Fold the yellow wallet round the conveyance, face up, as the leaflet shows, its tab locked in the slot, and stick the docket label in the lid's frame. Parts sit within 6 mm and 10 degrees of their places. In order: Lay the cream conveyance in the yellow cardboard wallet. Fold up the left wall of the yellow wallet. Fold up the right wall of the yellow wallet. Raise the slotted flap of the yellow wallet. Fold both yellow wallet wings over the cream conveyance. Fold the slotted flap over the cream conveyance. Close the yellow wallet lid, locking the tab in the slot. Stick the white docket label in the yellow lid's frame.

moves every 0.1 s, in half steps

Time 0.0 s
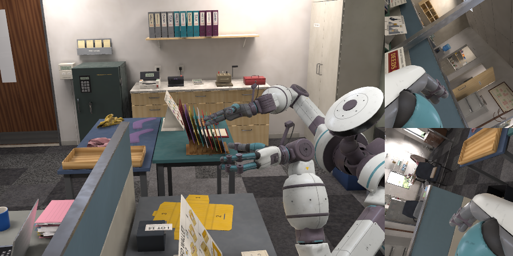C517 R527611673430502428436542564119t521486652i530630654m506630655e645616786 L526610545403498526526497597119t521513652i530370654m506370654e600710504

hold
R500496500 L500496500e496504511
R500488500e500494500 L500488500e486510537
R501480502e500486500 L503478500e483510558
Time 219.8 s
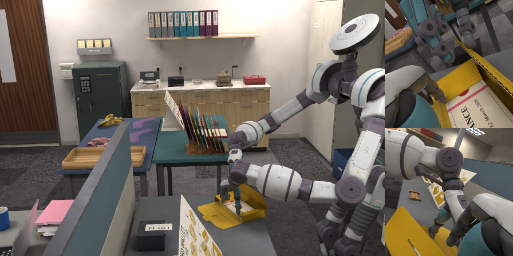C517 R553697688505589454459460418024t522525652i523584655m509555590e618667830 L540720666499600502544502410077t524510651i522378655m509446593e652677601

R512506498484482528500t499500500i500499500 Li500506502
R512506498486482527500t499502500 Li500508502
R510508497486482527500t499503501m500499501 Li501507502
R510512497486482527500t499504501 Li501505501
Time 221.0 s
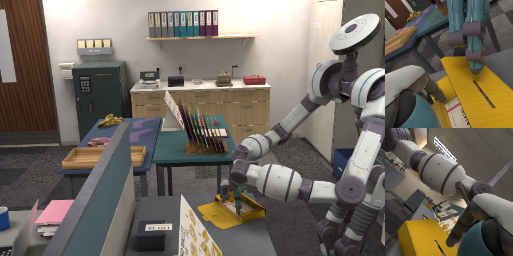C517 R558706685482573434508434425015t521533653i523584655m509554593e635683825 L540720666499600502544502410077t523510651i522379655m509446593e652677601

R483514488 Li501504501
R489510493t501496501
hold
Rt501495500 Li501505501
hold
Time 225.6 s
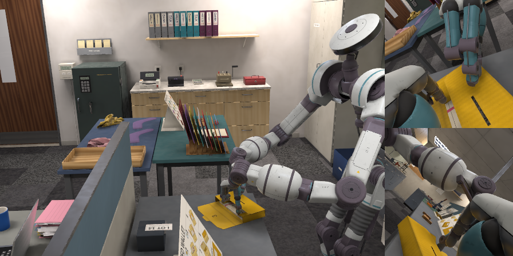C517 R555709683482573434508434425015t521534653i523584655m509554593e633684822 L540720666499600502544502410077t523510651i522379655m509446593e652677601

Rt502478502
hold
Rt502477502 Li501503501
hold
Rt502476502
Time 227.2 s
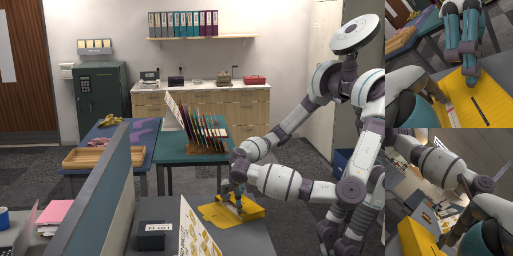C517 R554709683482573434508434425016t522533652i523584655m509554593e633684822 L540718666499600502544502410076t526509651i523381655m509446593e652677600

L495458497t497503501i499491498
Rt502471502 L492456496t496504501i499491498
L492458496
L492462496
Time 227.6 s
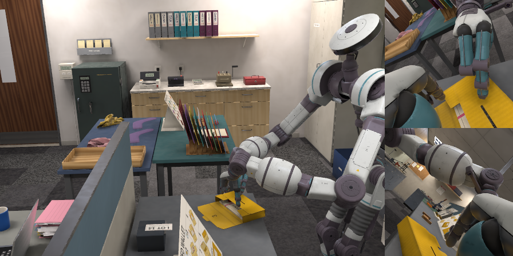C517 R555709683482573434508434425016t522532653i523584655m509554593e633684822 L539708665499600501544502410085t522513652i522371653m509446593e650673598

Rt502470502 L494482499
hold
L498506501
R499530498t502469502
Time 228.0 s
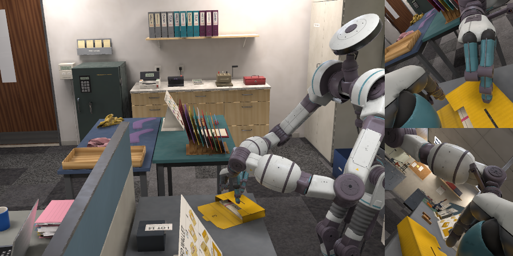C517 R555709683482573434508434425016t522532653i523584655m509554593e633684822 L539705665499600502544502410085t522514652i522371653m509446593e649672598

Rt502469501 L496504498
hold
Rt501468501
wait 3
Rt501468500
hold
hold
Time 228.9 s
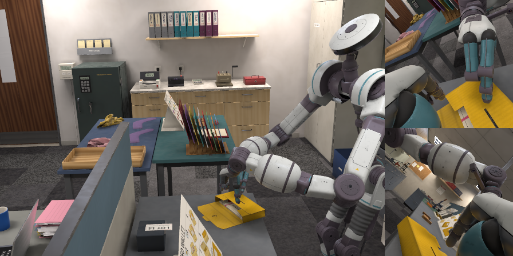C517 R555709683482573434508434425017t521532652i523584655m509554593e633684822 L539705665499600502544502410085t522514652i522371653m509446593e649672598

hold
L491502495500492500500t500495501
L486500489500482500500t500491501i500503501
L482500484499474498500t499488501i499507502
L481502482499470498500t499488500i499509501
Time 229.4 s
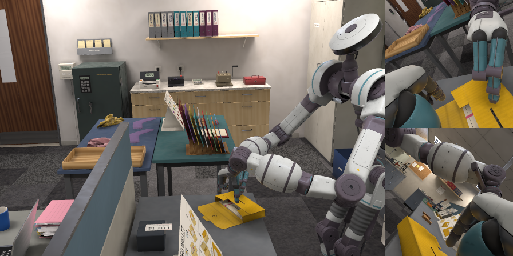C517 R555709683482573434508434425017t521532652i523584655m509554593e633684822 L537705663499600501554501416075t522505653i522374654m509446593e650673598

Rt502468501 L478502482500468500500t500489500i500511501
L478502482500468500500t500489500i500510500
L475502482500466500500t500490500i500510500
L476504483500466500500t500490495i500510500
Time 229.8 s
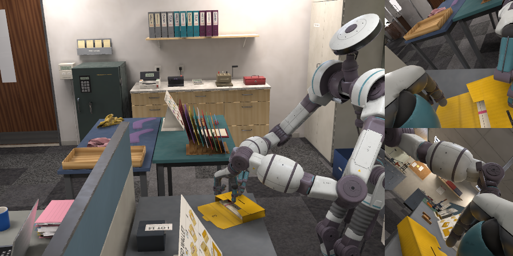C517 R555709683482573434508434425017t521532652i523584655m509554593e633684822 L533704659500600501573501432054t522491653i521388655m509446593e651674598

L476508483498468501500t501489487i500511495
L476510483498468501500t502490483i501510490
L476512483500468500500t501495488i502510485
L476514483500468500500t501496492i503508485
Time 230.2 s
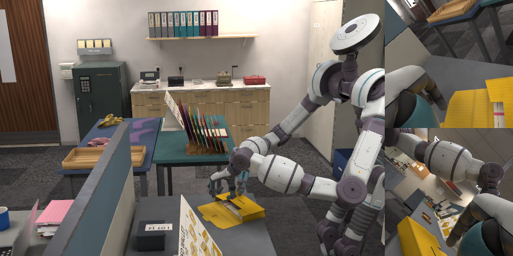C517 R555709683482573434508434425017t521532652i523584655m509554593e633684822 L528705656500600501587501451033t523478637i522403645m509446593e652676600

Rt502469502 L475514485498466501500t501495496i499498505
L473516486498466501500t501498497i499497504
L473518486497468500500i501503495
L475520485497468500500t499501502i501505494m500500499
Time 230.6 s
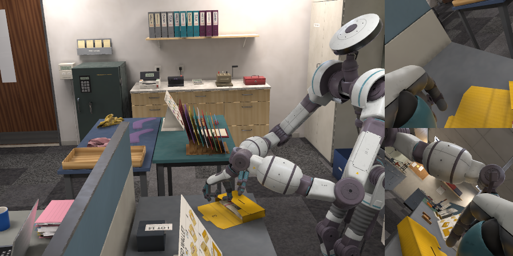C517 R555709683482573434508434425016t521532653i523584655m509554593e633684822 L523708652500600501597500474029t524475633i523405642m509446593e651679605

L473522486500468500500t500497502i501505497m500500496
L473524486500468500500t500494499i500505499
Rt502468501 L473526486497466500500i501506498m500500496
L471528487497468500500m500500496
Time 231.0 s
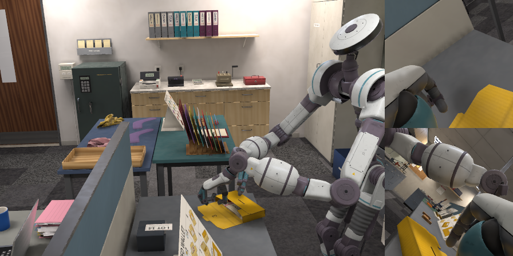C517 R555709683482573434508434425016t521532653i523584655m509554593e633684822 L518712649500600501600500499021t524470633i525412638m509446589e649682611

L471530487497470500500t500505500i500496497m500500504
L474534490499472498500
L481544492499480498500
L485554494497488497500
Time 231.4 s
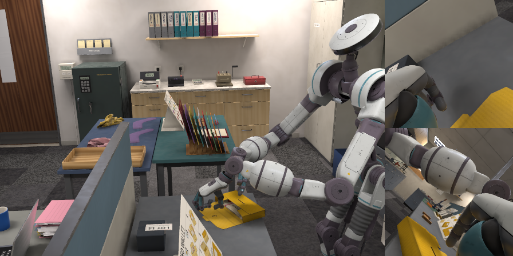C517 R555709683482573434508434425016t521532653i523584655m509554593e633684822 L514718647501600501598499518027t524475633i525409635m509446592e647684618

L491554495
L493548498500498497500
L497538500
L497526500
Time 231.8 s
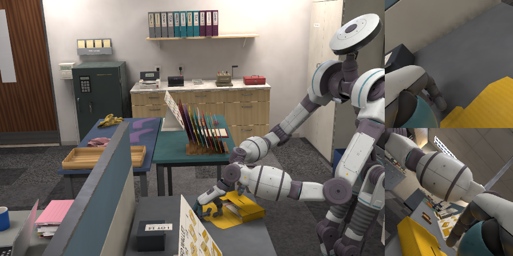C517 R555709683482573434508434425016t521532653i523584655m509554593e633684822 L513728647503600501598497521028t524475633i525408635m509446593e647685621

L497516500
hold
Rt503468500
Li500499501
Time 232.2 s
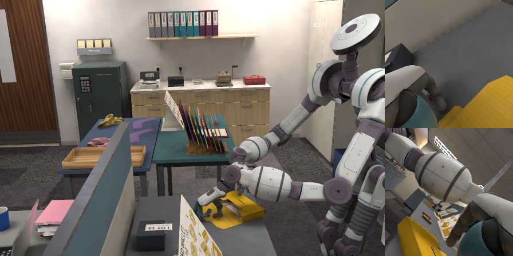C517 R555709683481573434508434425016t521532653i523584655m509554593e633684822 L513729647502600501598498521028t524475633i525409634m509446593e647685621

hold
Rt503470501 L503508497
R500526500t503471502 L507506497t500500501i499499502
L512504498
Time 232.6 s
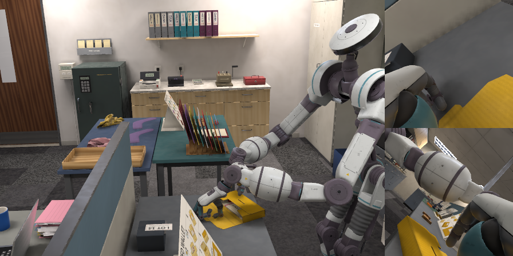C517 R554709683482573434508434425017t521532651i523584655m509554593e633684822 L513729647502600500598498521028t524475633i525408635m509446593e648686620

Rt504471502 L511504501
L514506504
L512508506t500500499i500501500
hold
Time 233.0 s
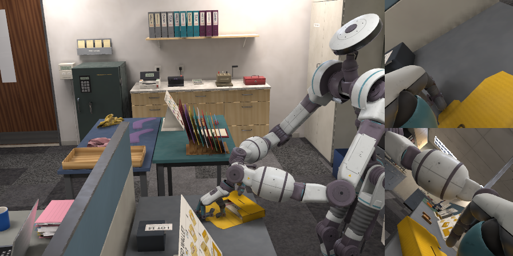C517 R554709683481573434508434425017t522532652i523584655m509554593e633684822 L516728647502600500598498521029t524475634i524407636m509446593e650687620

R500526500
Li500503499
Li500504499
Rt504472503
Li500505499
Li501505499
Rt503471502 L501506502500502500500i501506499
L504506505499502506500
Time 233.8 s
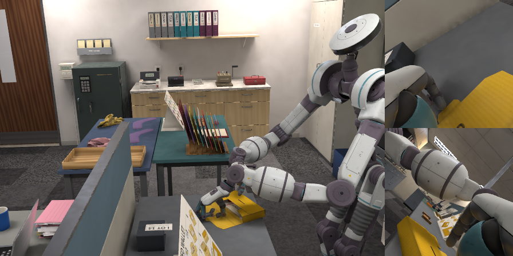C517 R554709683482573434508434425016t522533653i523584655m509554593e633684822 L516728647502600500598498521029t524475633i524406635m509446593e650687619

L507506505497502513500
L511506507497502518500i501507499
L512504508495500519500t500500501i501508498
Rt502471502 L512506508497500515500i501506499
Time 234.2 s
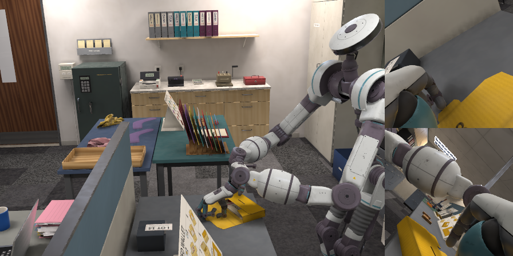C517 R554709683482573434508434425016t522532653i523584655m509554593e633684822 L517728647490599498597510521028t524474632i524404637m509446593e657690619

L513506510498502510500t501499501m500500499
L516508510t501497500i501508498m500501496
Rt501470501 L516508510
L513508510500502497500m500500496
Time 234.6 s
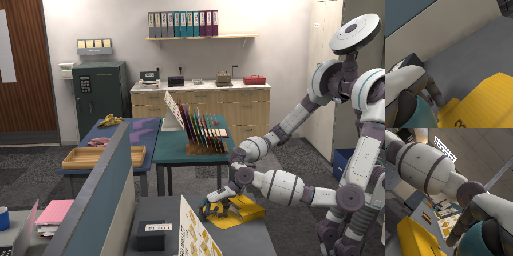C517 R554709683482573434508434425016t522532653i523584655m509554593e633684822 L519727648485599497597515521028t524471633i523399638m509446589e661692619

L512508511501502494500t500504500i502510497m500499503
L509504508501502492500i502512497
Rt500470501 L507500502503502487500i502515496m500500504
L500488490503502482500i503517496e473480483
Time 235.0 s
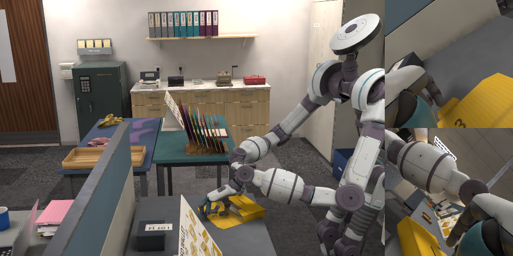C517 R555709683482573434508434425016t522532653i523584655m509554593e633684822 L520726649489599497597512521032t525475633i523400636m509446592e659691618

L497484474505502475500i503516496
L492484458505502475500i500503500
L491494451505500478500t500500501i499496502
L497514461503500482500i499494502
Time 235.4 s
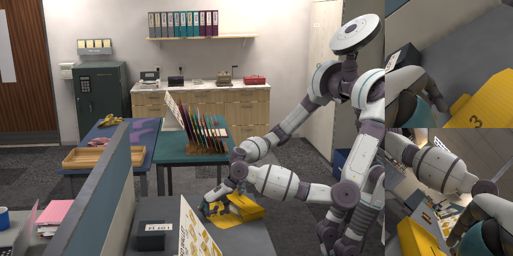C517 R555709683482573434508434425017t522532653i523584655m509554593e633684822 L521723641505600501598495521025t524475633i525413634m509446593e652685614

Rt500470501 L503528475503500487500
L503532487
L498528494
L497518500
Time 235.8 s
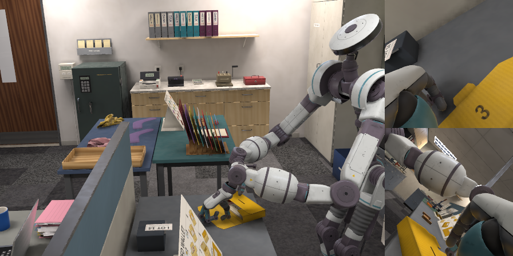C517 R555709683482573434508434425017t521532653i523584655m509554593e633684822 L521728638510599502597490521027t524475634i525409635m509446593e652685614

L497508500
hold
Li500499501
hold
Li499499501
L494502499498500501500
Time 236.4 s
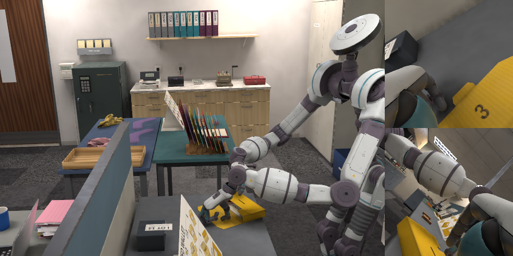C517 R555709683482573434508434425017t521532653i523584655m509554593e633684822 L521728638510600502597490521027t524475634i525409635m509446593e652685614

Rt499471501 L486494499499500506500
L479492506499500511500
R497530500 L472498520495500517500
L474508534497500518500
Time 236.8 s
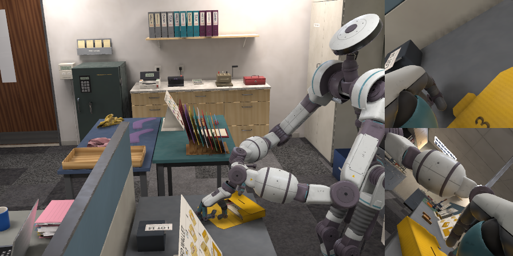C517 R555709683482573434508434425017t521532653i523584655m509554593e633684822 L518726640502600500598498521028t524475634i524408636m509446593e652686615

L480512539497500518500
L492514532495500517500
L506514521497500515500
R499528498 L513508513499500514500
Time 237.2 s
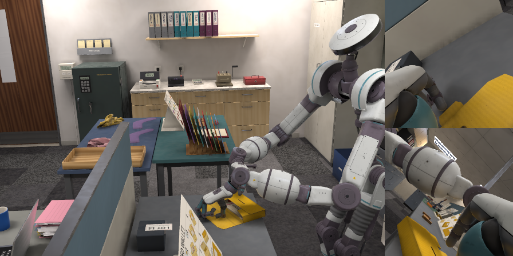C517 R555709683482573434508434425016t521532652i523584655m509554593e633684822 L516727647488599498597512521027t524474633i524408636m509446593e656690619

L516508510498500510500
L513508507496500508500t500502500
L513508507499500506500i500502499e523508494
L512510506500500503500
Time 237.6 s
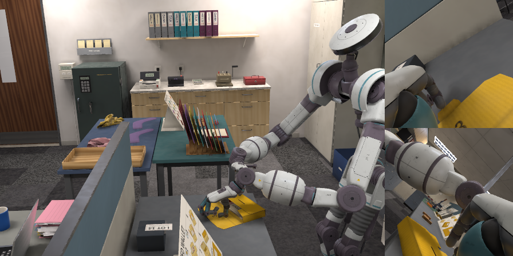C517 R555709683482573434508434425016t521532652i523584655m509554593e633684822 L519727648482598496596518521030t524475633i524405636m509446593e661692618

Rt500470502 L511510507i501505498
L509512505i501506499
L507512505
Rt501469501 L503504500501500492500i501505500
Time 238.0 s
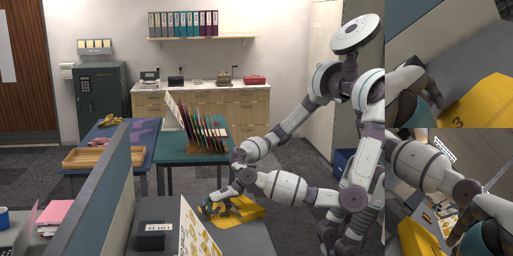C517 R555709683482573434508434425016t521533653i523584655m509554593e633684822 L521727649482598496596518521027t524474633i525408635m509446593e663693618

L499494496503500485500t500501501
L493482485505500478500
L490476472507500474500
L490482462506500472500i499498500
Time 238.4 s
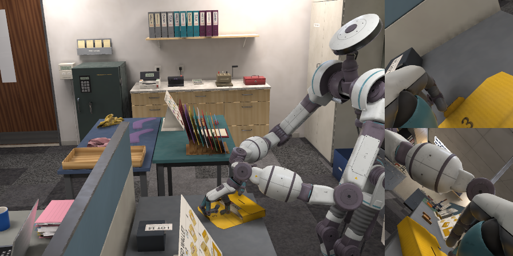C517 R555709683482573434508434425017t521532652i523584655m509554593e633684822 L521723645498600500598502521026t524475634i525411635m509446593e657689616

L493498457505500475500
L498514460503500482500
L503524472503500487500i500499501
L503528485
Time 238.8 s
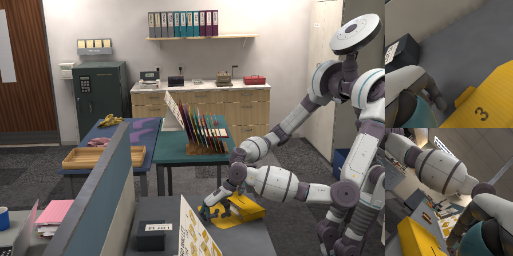C517 R555709683482573434508434425016t521532652i523584655m509554593e633684822 L522725639510599502597490521028t524475634i525409635m509446593e652685614

L498528491i500499500
L497522497
L497512500
hold
hold
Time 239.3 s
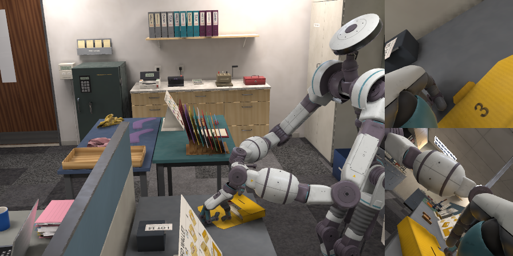C517 R555709683482573434508434425016t521532652i523584655m509554593e633684822 L522728638510600502597490521028t524475634i525409635m509446593e652686614

L500506503i500500501
L504504505
L509504505
L509504505
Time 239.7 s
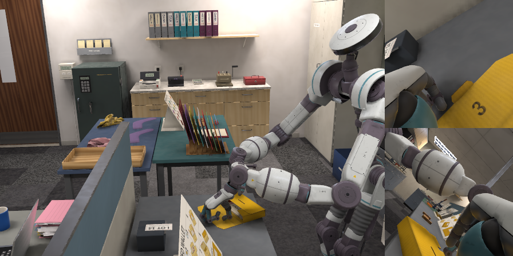C517 R555709683482573434508434425016t521532652i523584655m509554593e633684822 L523728639509600502597490521028t524475634i525408635m509446593e654686614

L509504505
L508506504
L505506503
L501508502500500497500
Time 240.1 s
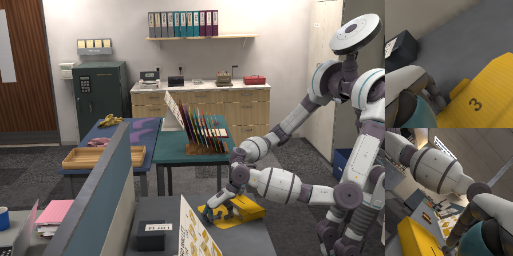C517 R555709683482573434508434425016t521532652i523584655m509554593e633684822 L525727640509600502597491521030t524475634i524405636m509446593e655687614

Li500505499
Li501506499
L501506502
L501496502i501507499
L503486503i501508499
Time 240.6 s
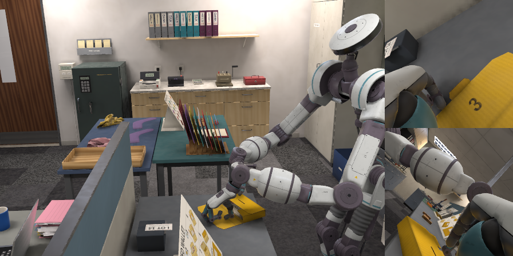C517 R555709683482573434508434425016t521532652i523584655m509554593e633684822 L525727640510600502597490521030t524475634i524404636m509446593e655687614

L504476505i501509498e498494488
L507474505i501510498
L509474508i502511497
L512474511
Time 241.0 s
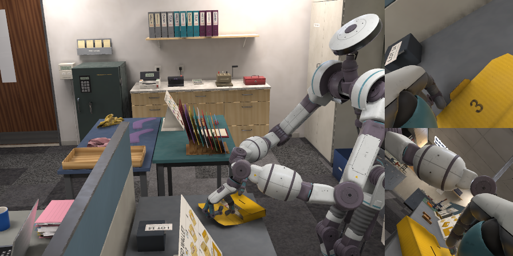C517 R555709683482573434507434425016t521532652i523584655m509554593e633684822 L527721640510600502597490522030t524475634i524404636m509446593e655686612

L516476513i502512496
L517480515i502513496
L521484516i502513496
Rt500470502 L522486518i502513496
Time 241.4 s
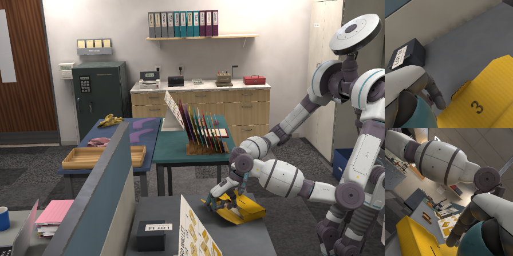C517 R555709683482573434507434425017t522532652i523584655m509554593e633684822 L530714641509600502597491522028t524475634i525408634m509446593e656686611

L524488517
L520490515i501507499
L513494510i500503500
L503494503i500501501
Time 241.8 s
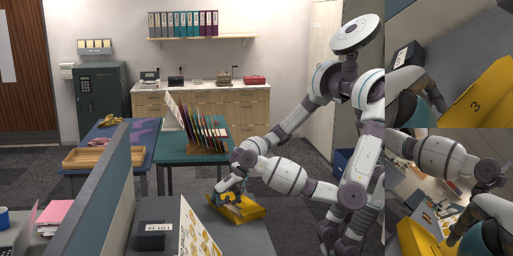C517 R555709684482573434508434425016t521532653i523584655m509554593e633684822 L534711644509600502597490522024t524475634i526416632m509446593e658686610

Rt500470501 L485490491i499498502
L468486480i499497502
L453492471i499496502
L450504473i499495501
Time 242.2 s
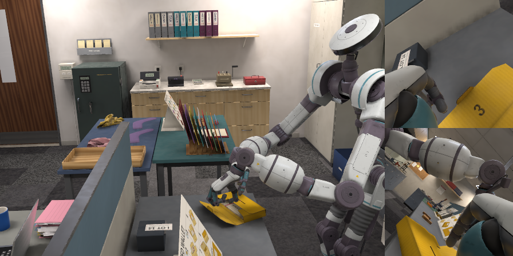C517 R555709683482573434508434425016t521532653i523584655m509554593e633684822 L529708641510599502597490521025t524475634i525413634m509446593e653684610

L466508484i499495501
L487506493
L496504498
hold
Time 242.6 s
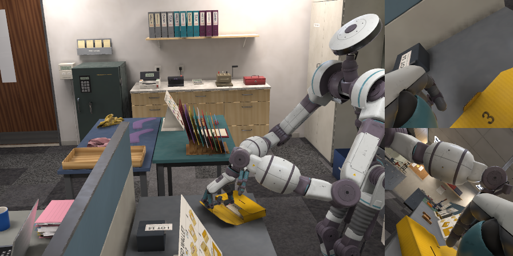C517 R555709683482573434508434425016t521532653i523584655m509554593e633684822 L525709639510599502597489521028t524475634i524409635m509446593e650682610

hold
hold
Rt499470500 L494506499
L493508498
L494508499
